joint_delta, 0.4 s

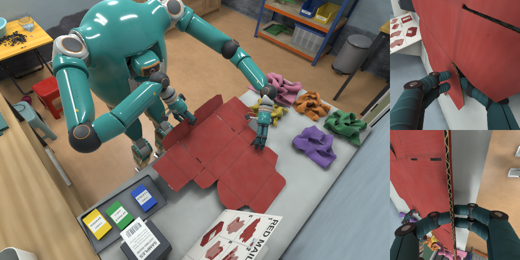R joints 77 45 -65 128 53 -83 -87, 406 -13 907, 37 27 -89, -92 -2 -39, 0, tips 0 -10 129, 12 4 131, -12 4 130. L joints 60 43 -42 61 -78 46 120, 664 154 828, 41 -68 -61, -27 55 -79, 14, tips 0 16 144, 12 -15 145, -12 -15 145. Torso joints 463. Base. Camera 823 -435 1633, -41 45 -79, 72 69 2

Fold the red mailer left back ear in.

R468492469484449527496500t500511492i500490494m500491495 L503492494499494493507486t500484494i500513496m500513496
